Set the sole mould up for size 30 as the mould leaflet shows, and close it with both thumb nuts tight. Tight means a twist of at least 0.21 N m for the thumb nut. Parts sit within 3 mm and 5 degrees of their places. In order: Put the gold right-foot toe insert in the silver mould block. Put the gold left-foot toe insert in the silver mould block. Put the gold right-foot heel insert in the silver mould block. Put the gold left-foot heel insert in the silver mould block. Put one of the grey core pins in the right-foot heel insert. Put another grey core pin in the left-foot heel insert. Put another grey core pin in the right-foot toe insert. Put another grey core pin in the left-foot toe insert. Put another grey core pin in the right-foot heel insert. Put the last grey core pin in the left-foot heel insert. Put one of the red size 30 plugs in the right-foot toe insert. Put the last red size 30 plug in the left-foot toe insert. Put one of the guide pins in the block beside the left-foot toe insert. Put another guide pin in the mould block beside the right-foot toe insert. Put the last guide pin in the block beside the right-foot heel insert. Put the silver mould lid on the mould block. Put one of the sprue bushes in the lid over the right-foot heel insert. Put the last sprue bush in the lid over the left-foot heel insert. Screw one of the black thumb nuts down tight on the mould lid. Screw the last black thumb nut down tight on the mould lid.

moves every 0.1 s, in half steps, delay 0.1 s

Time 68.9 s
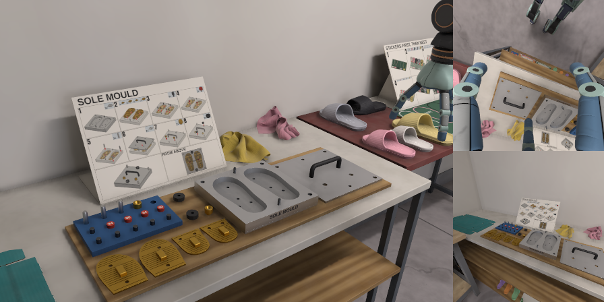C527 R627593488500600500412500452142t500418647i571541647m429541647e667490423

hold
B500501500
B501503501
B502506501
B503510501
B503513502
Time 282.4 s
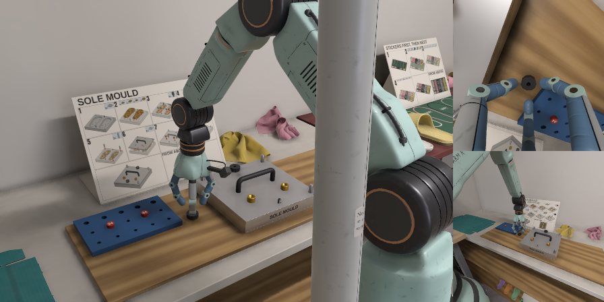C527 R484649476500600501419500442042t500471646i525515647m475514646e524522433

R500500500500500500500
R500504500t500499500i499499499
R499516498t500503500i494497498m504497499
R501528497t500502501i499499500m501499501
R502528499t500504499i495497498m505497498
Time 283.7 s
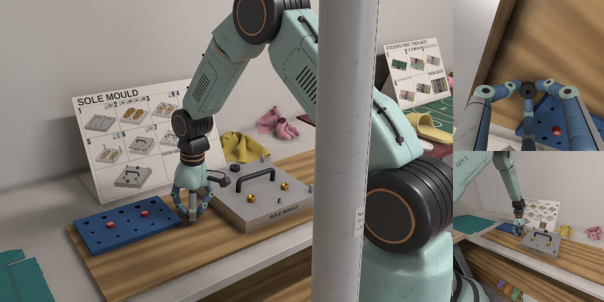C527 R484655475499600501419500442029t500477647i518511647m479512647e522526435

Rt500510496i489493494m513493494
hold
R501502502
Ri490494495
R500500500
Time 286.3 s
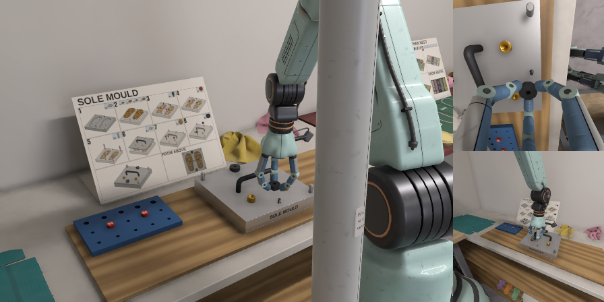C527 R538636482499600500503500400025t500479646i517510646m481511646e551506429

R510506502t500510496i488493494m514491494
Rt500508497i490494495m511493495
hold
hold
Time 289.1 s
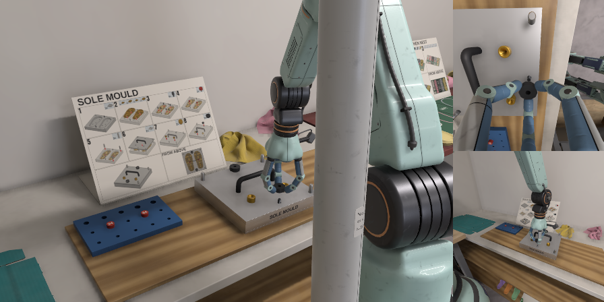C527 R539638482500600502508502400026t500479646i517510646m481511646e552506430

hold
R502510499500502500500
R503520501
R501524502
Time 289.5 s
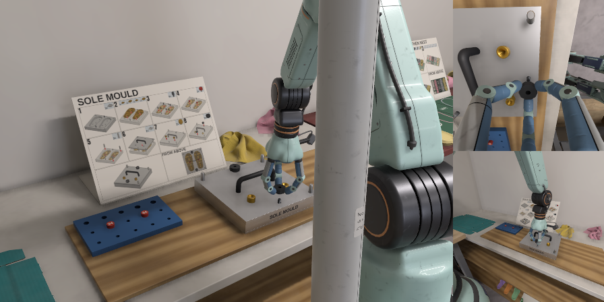C527 R540639482499600501507501400026t500479646i517510646m481511646e552507430

R501520502
R500514500m512493494
R500510500
R500508500502500499500
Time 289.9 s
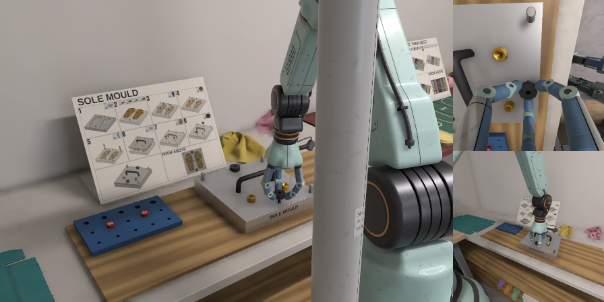C527 R540643482499600501507501400026t500479646i517510646m481511646e551509433

R500508500
R500510500t499509496i490494495m513492493
R500512500t499510496i488493495m514491493
R500512500t499512495i487492494m516490492
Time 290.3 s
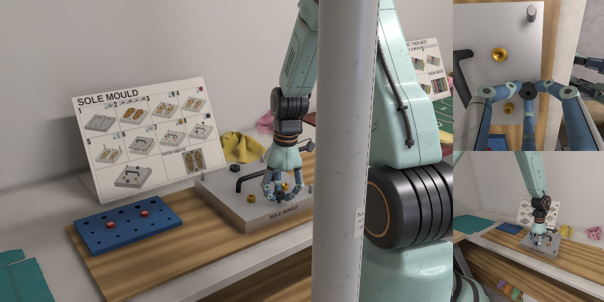C527 R540644482500600502507502400026t500479646i517510645m481511646e551510434

Rt499512495m517489491
Rt499512495
R502510499t499512495m516490492
R502508499
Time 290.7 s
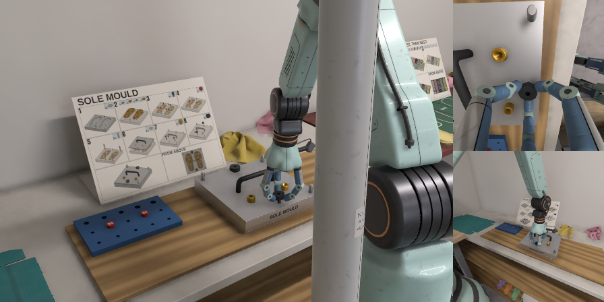C527 R540644482500600502507502400025t500479646i517510645m481511646e551510434

R502502499
R502492499
R500482500t499512495m517489491
R500476500t499510496i489494496m515491493
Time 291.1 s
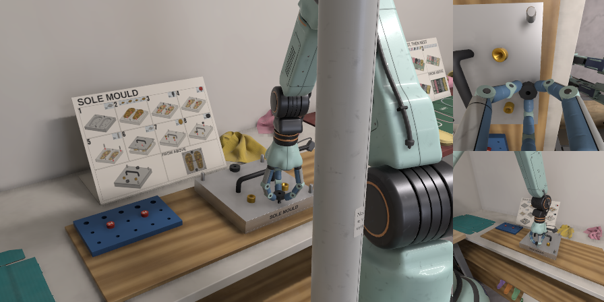C527 R540643482500600502507502400026t500479646i517510646m481511646e551509434

R500474500t499509497i492495497m512492494
R500478500498500501500
R500488500t499509496i491495496
Rt499509496
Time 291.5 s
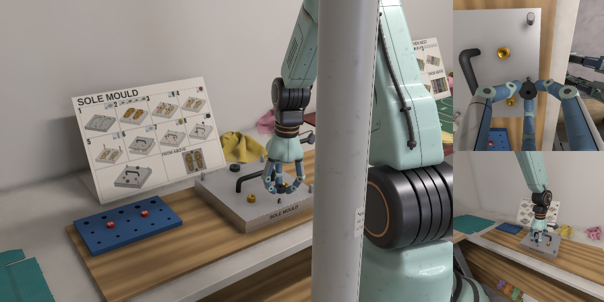C527 R540638482499600502507502400026t500479646i518510646m482511646e552507430

hold
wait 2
R497510499
R497520497
R497522497
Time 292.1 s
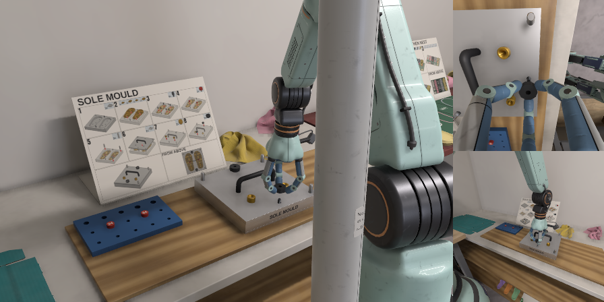C527 R540639482499600501507501400026t500479646i518510646m482511646e552507431

R499518498
R500514500
R500510500
R500508500
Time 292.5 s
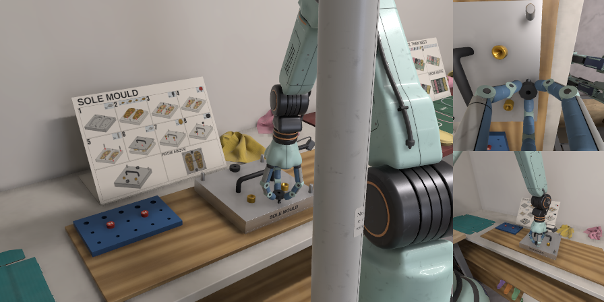C527 R539643482499600501507501400026t500479646i518510646m482511646e551509433

R500510500
R500510500
R500512500t499510496i489495495m513490493
Rt499511495i487494494m515489492
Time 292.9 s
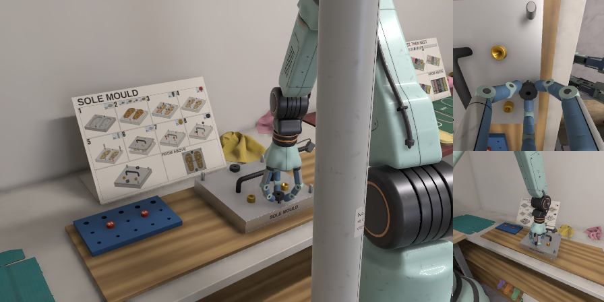C527 R539644482499600502507502400026t500479646i518510646m481511646e551510434

Rt499512495i486493493m516488491
Rt499512495m516489492
hold
Rt499512495
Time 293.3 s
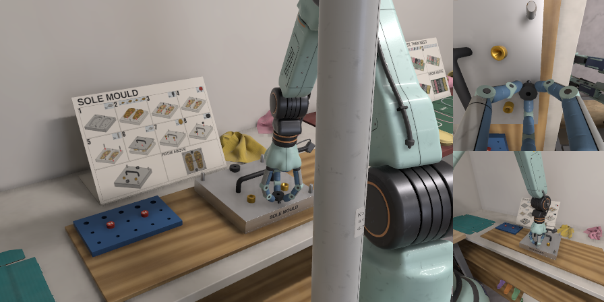C527 R539644482499600502507502400025t500480646i517510645m481511646e551510434

R500502500
R500492500
R500482500
R500474500t499510496i490494496m515490493
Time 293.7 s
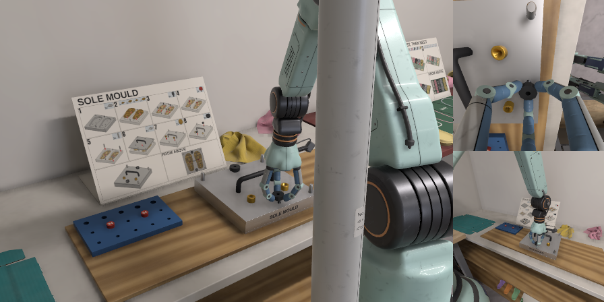C527 R539643482499600501507501400025t500479646i517510645m481511646e551509434

R502474499t499508497i493495497m513492494
R502480499t499508497m514492493
R500488500500498500500t499509496
Rt499509496
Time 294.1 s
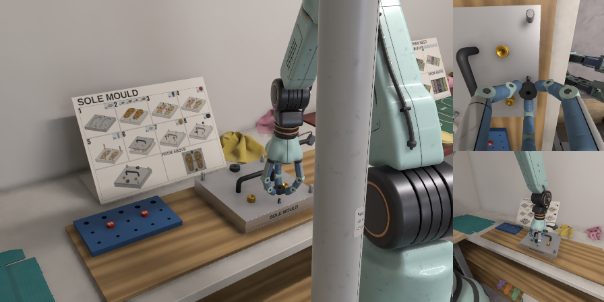C527 R539638482499600501507501400026t500479646i518510646m481511646e552507430

hold
hold
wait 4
R503508503502502499500t499509497i491496497m512490494
R507516506
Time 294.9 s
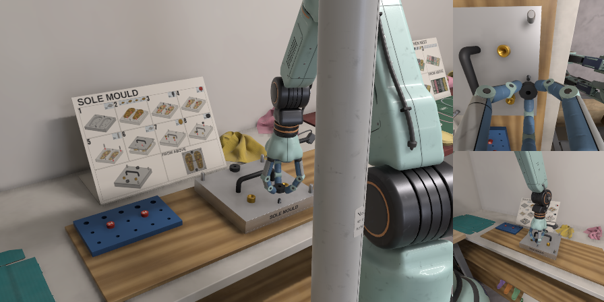C527 R539638482499600501508501400026t500479646i518510646m482511646e552506430

R504518505503500501500
R501516502t499509496i490496495
R500514500
R500510500
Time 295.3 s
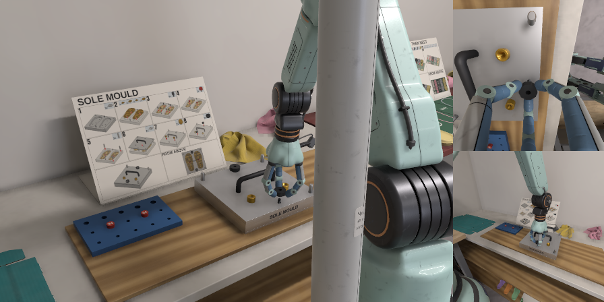C527 R540641483499600503508503400026t500479647i518510646m481511646e552508432

Rt499510496i490495496m514491493
Rt499510496
Rt499511495m515490492
Rt499511495i489495495
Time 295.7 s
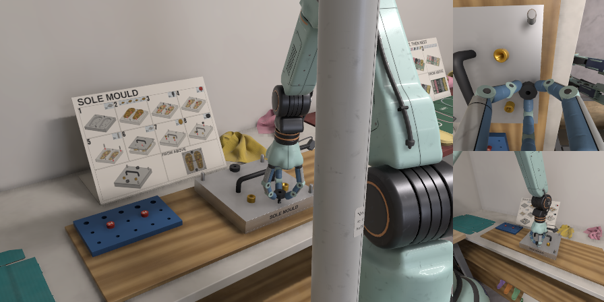C527 R540643483499600503508503400026t500479646i517510646m481511646e552509433

Rt499511495i488494494
Rt499511495
Rt499511495m516489491
R500502500t499511495i488494494
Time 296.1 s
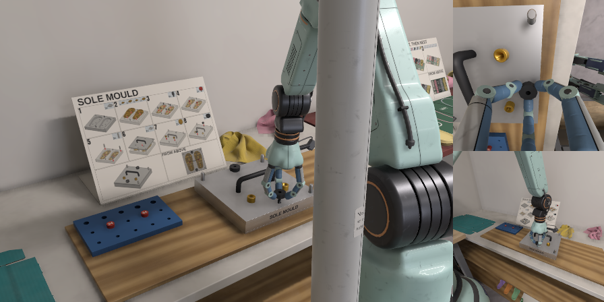C527 R540642483499600503508503400026t500479646i517510646m481511646e552509433

R499504498
hold
hold
hold
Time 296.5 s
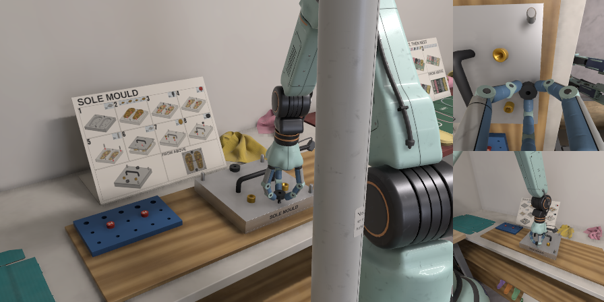C527 R540643482499600503508503400026t500479646i517510646m481511646e551509433

R501500502498516501500
R503498501498530501500
R502498499498522501500
hold
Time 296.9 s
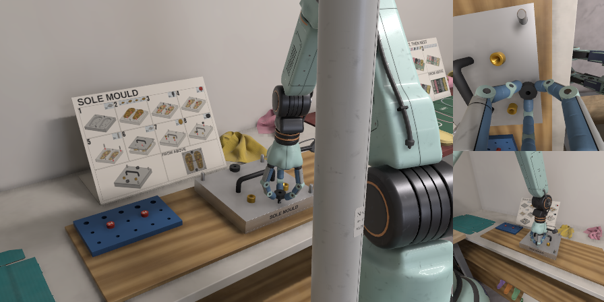C527 R540643483499600502495502400026t500479646i517510646m481511646e552509433

R500500500
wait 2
R500504500
R500508500
R500508500
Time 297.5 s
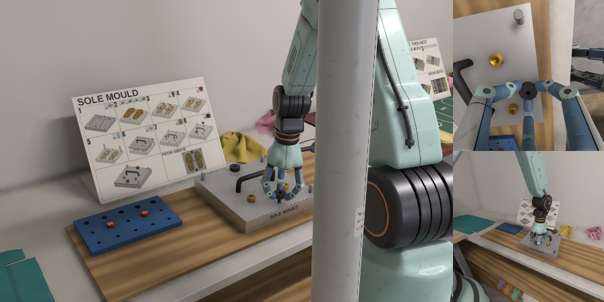C527 R540643482499600502494502400026t500479646i517510646m481511646e552509434

R500508500
R500508500t499511495m516490491
R500508500
hold
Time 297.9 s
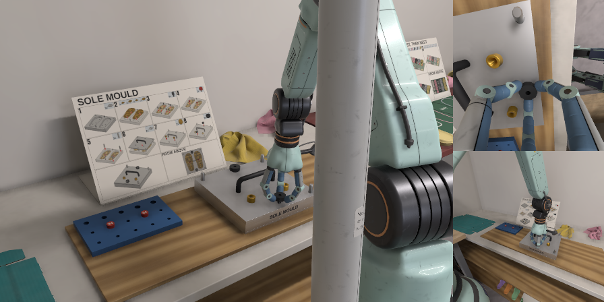C527 R540645482499600502494502400026t500479646i517510646m481511646e551510435

Rt499511495i488493494m515491492
Rt499512495i487493494m516490492
Rt499512495
R500502500500508500500t499512495
R500502500501546502500t499512495
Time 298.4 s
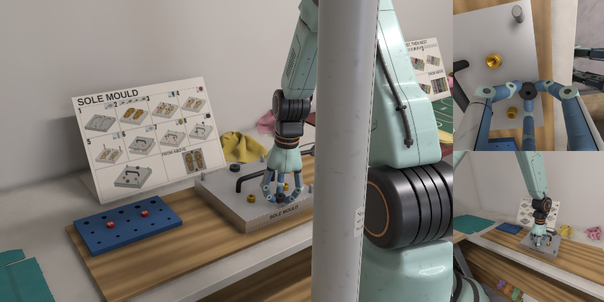C527 R540645482499600502493502400026t500479646i517510646m481511646e551510435

R500502500501588502500
R500502500499608503500
R500502500497612503500
R501502502496614502500
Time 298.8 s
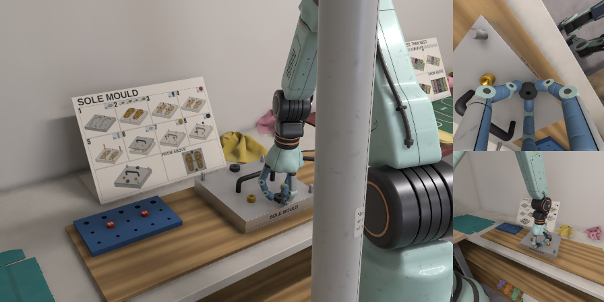C527 R540645482498600503435501424026t500479646i518510646m482511646e551510435

R501500502498612501500
R500500500499612503500
R500502500499612503500t499512495m516488491
R500502500499610503500
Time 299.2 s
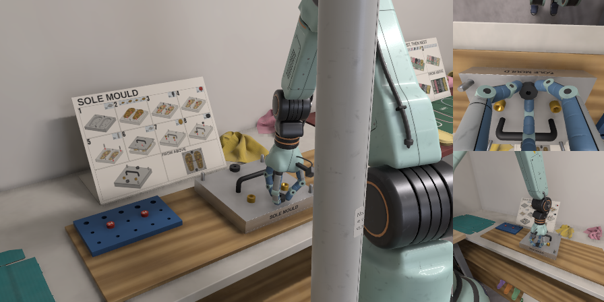C527 R540645482498600502400498497026t500480646i518510646m482512646e551510435

R500500500499612503500
R500500500499610503500
R501502502497610503500t499511495i485494493
R501502502497612503500
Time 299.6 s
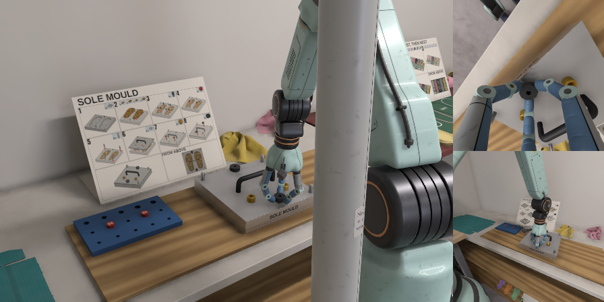C527 R540645482499600503430497572026t500480646i518510646m482512646e551510435

R500500500499612503500
R500500500498612501500
R500500500499612503500
R500500500499610503500
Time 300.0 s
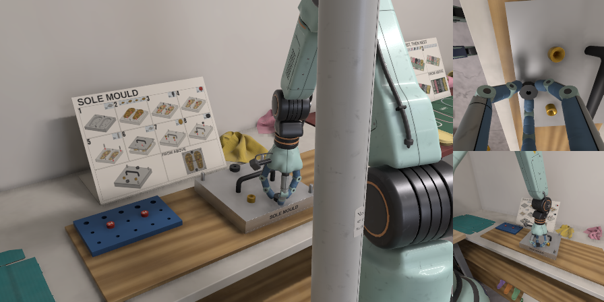C527 R540645483499600502507498600026t500480646i518510646m482512646e551510435

R502500499499612503500
R502500499499610503500
R500500500499612503500
R500500500499612503500
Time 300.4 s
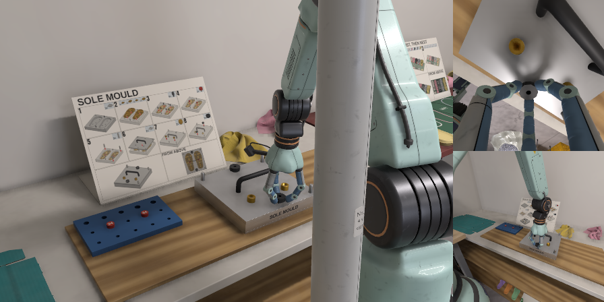C527 R540645483498600502578500562026t500479646i518510646m482511646e551510435

R500500500499610503500t499512495i484495493m514488492
R500500500499612503500
R500500500499612503500
R500500500499612503500
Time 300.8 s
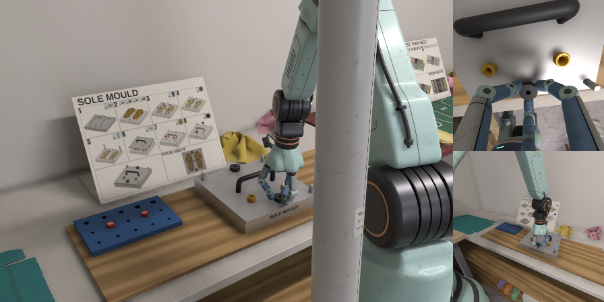C527 R540645483498600502599502484026t500479646i518510646m482511646e551510435

R500500500498612501500t499509496i488496494m511491494
R500500500498612501500t500503499i496498499m504497499
R500500500499602503500t500499500i501501500m499501500
R500500500501562502500t500497500i503502500m498501500
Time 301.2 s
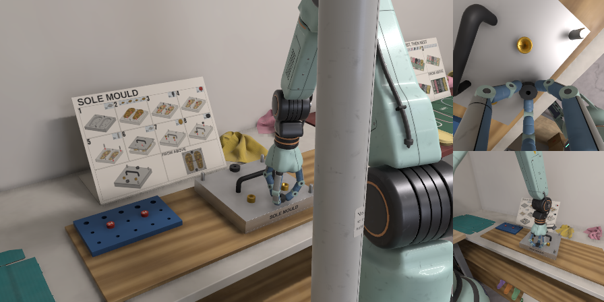C527 R540645483499600502555502417027t500479646i518510647m481511646e551510435

R500500500500512500500t500497500i503502500m497501500
R499500498499454498500
R500500500501410497500t500498500i502501500
R500500500502392499500i502501500
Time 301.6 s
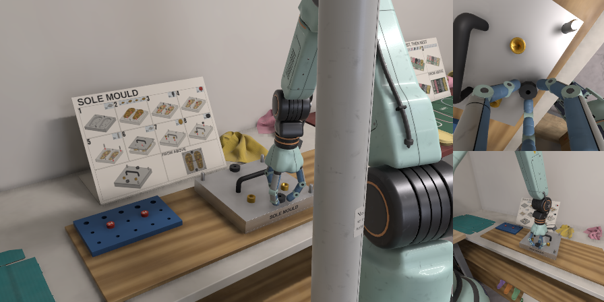C527 R540645482499600502560502420033t500475646i521512647m478513646e551510435

R500500500502390499500
R500500500501390497500t500499500
R500500500501388497500m499500500
R500500500501390497500
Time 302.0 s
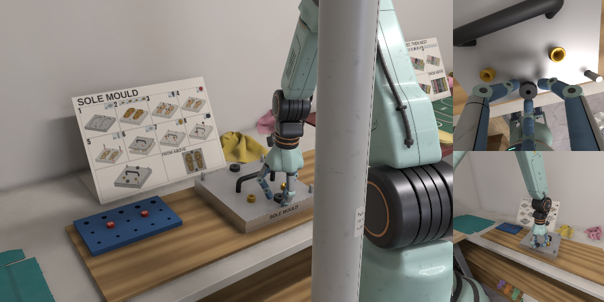C527 R540645482499600502600501490036t500474646i523513647m478513646e551510435

R500500500502390499500
R500500500502390499500
R500500500501388497500
R500500500501388497500
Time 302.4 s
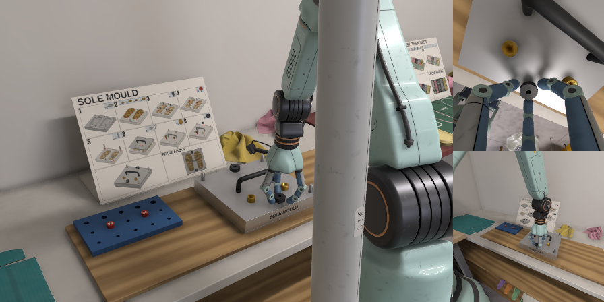C527 R540645482498600502574500567036t500474646i523513647m477513646e551510435

R500500500501390497500
R500500500501390497500
R500500500501388497500
R500500500502390499500
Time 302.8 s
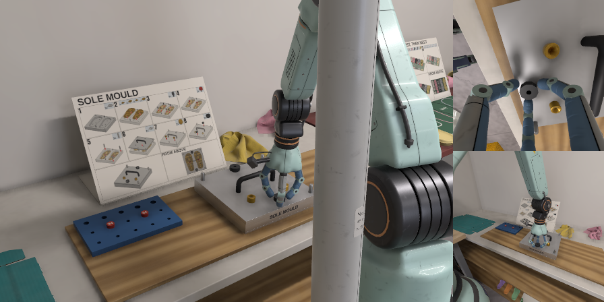C527 R540645482499600502501498600036t500474646i523513647m477513646e551510435

R500500500502390499500
R500500500501392497500
R500500500501390497500
R500500500501390497500
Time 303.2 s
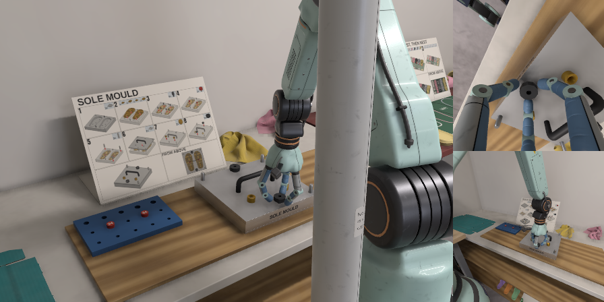C527 R540645482498600502427497568036t500474646i523513647m477513646e551510435

R500500500501390497500
R500500500501388497500
R500500500501390497500
R500500500501390497500
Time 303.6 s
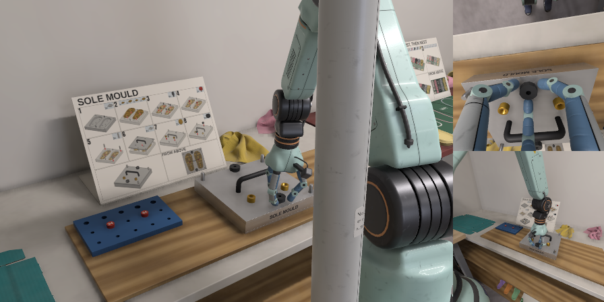C527 R540645482499600502400499493036t500474646i523513647m477513646e551510435

R500500500502388499500
R500500500502388499500
R500500500503390497500t500505500i495498500m504498500
R498500501503390497500
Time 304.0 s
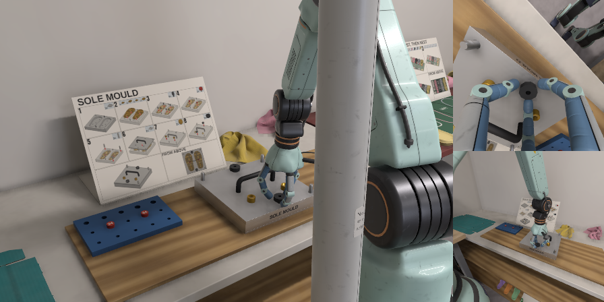C527 R540645482498600502438500422036t500474646i523513647m477513646e551510435

R500500500501396497500t500505500i495498500m504498500
R500500500500436500500t500500501i498499500m504498500
R500500500500476500500t500501500m501500500
Rt500506498i493495497m507497497
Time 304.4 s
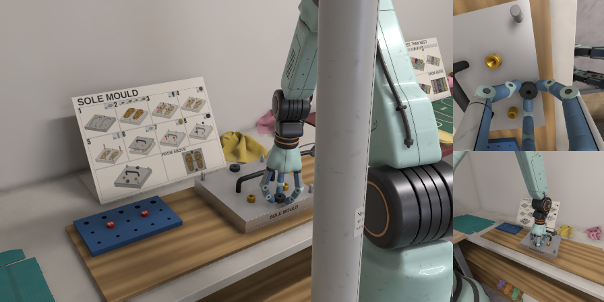C527 R540645483498600502493502400029t500477647i519512647m480511647e551510435

Rt500512495i487491494m513494494
R500500500500508500500t500512495i486491493m515493493
R500500500501546502500t500509496i489493495m512494495
R500498500499588503500
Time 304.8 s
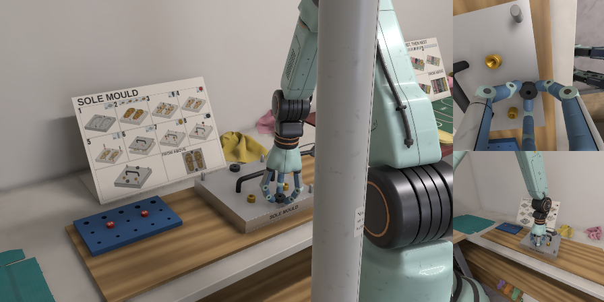C527 R540645483499600502488502401026t500479647i518511647m482511646e551510435

R500498500499608503500i489494494m510494495
R500500500498612501500t500510495i487493493m512493493
R500498500499612503500t500511495i485492492m514491493
R500498500499612503500t500513495i484492492m515491492
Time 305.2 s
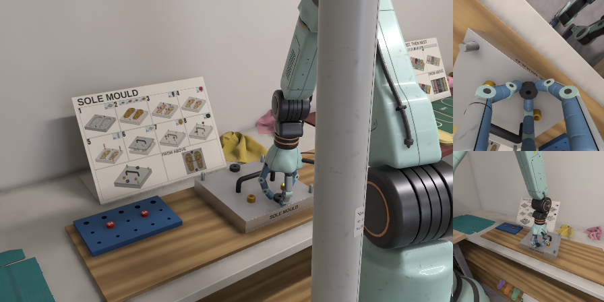C527 R540646483499600502420500440026t500479646i518510646m482511646e551510435

R502498499499610503500t500513494
R500498500497612503500m515491492
R500498500497614503500
R500498500499612503500
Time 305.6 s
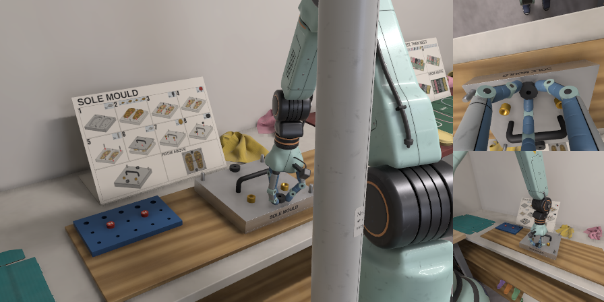C527 R540646483498600502402498518026t500480646i518511646m482511646e551510435

R500498500499610503500
R500498500499612503500
R500498500499612503500
R500498500499612503500
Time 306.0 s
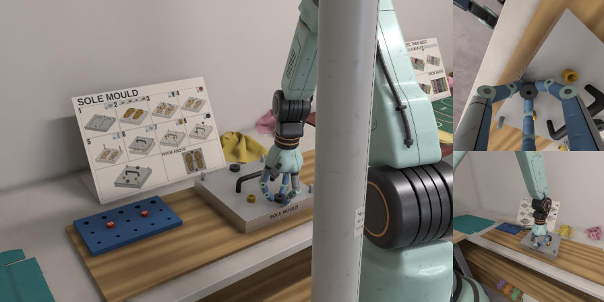C527 R540646483499600502447497585026t500480646i518511647m482511646e551510435

R500498500499612503500t500512495i483492491m515490492
R500498500499612503500
R500498500499610503500
R500498500499612503500
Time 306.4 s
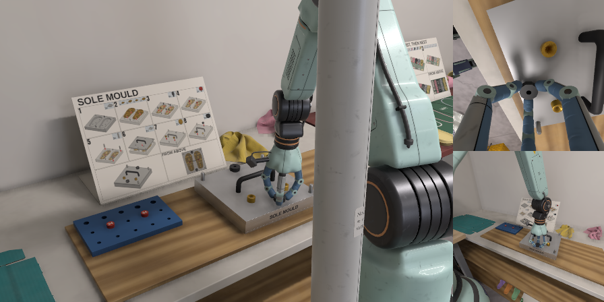C527 R540646482499600502528498596026t500480646i518511647m482510646e551510435

R500498500499610503500
R500498500499612503500
R500498500499612503500
R500498500499610503500
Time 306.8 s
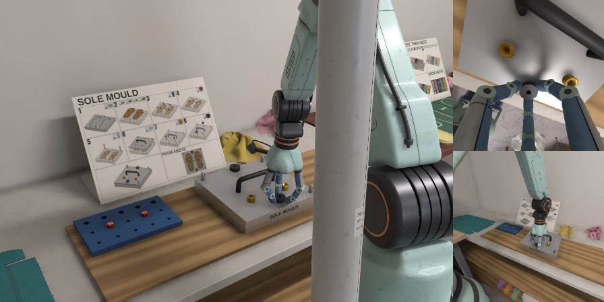C527 R540646482499600502590500544026t500480646i518511647m482510646e551510435

R500498500499610503500
R500498500499612503500
R500498500499612503500
R500496500499610503500t500509496i487494494m512493494
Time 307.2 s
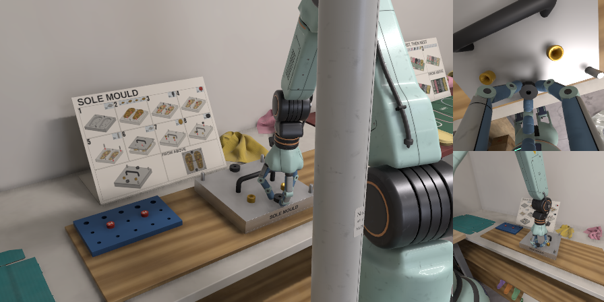C527 R540646483498600502593502464026t500479646i518511646m481510646e551510435

R500496500498612501500t500503499i496498498m504497498
R500498500498602501500t500499500i501501500m499500500
R500498500500564500500t500497500i503502500m497501500
R502498499500512500500t500496500i503502500m497502500
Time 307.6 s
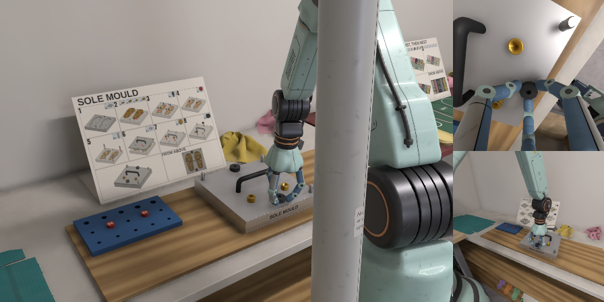C527 R540646483499600502543502410029t500478647i519512647m480511646e551511435

R501500497500454500500
R500500500502410499500i502501500
R500500500501394497500t500499500
R500500500501390497500
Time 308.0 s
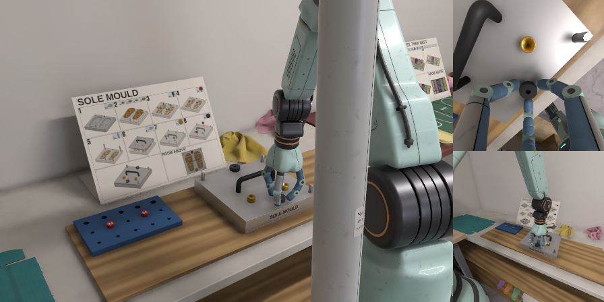C527 R540645483498600502575503434035t500474647i522513647m478513646e551510435

R500500500502388499500
R500500500502388499500m499500500
R500500500501390497500
R500500500501388497500
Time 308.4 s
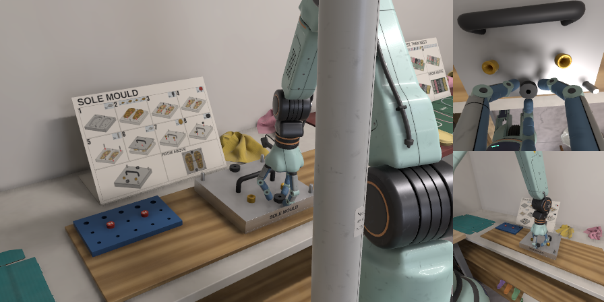C527 R540645482498600502599501511036t500474647i522514647m477513646e551510435

R500500500501390497500
R500500500502390499500
R500500500502390499500
R500500500501390497500
